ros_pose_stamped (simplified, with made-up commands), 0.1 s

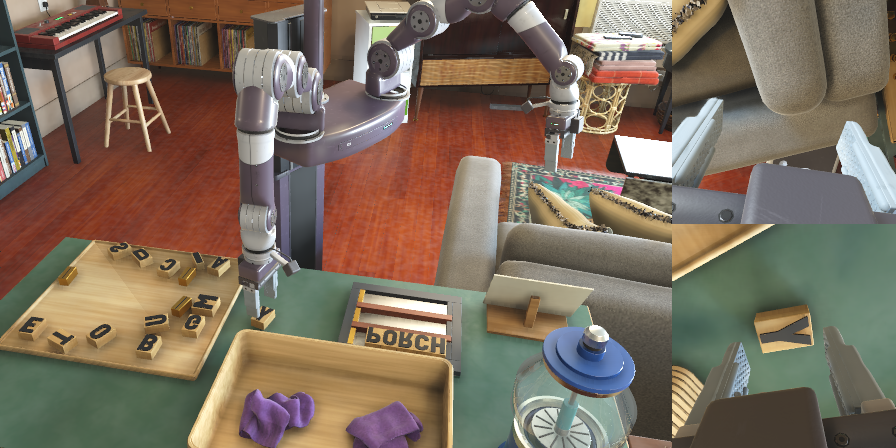R 234 -491 59, 0 0 -100, -26 97 0, 62. L 568 234 258, 16 0 -99, 0 -100 0, 94. Base. Camera 974 -1157 895, -53 66 -54, 77 64 3
right_pose: {position: {x: 0.2343, y: -0.4914, z: 0.0586}, orientation: {x: -0.129, y: 0.992, z: 0.001, w: 0.000}}
right_gripper: {position: 0.0617}
left_pose: {position: {x: 0.5682, y: 0.2341, z: 0.2581}, orientation: {x: -0.997, y: 0.000, z: -0.078, w: 0.001}}
left_gripper: {position: 0.0940}
base: {forward: 0.0000, left: 0.0000, turn_left: 0.000}

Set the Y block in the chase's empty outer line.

right_pose: {position: {x: 0.2349, y: -0.4899, z: 0.0375}, orientation: {x: -0.129, y: 0.992, z: 0.000, w: -0.001}}
right_gripper: {position: 0.0596}
left_pose: {position: {x: 0.5685, y: 0.2340, z: 0.2579}, orientation: {x: -0.997, y: 0.000, z: -0.078, w: 0.001}}
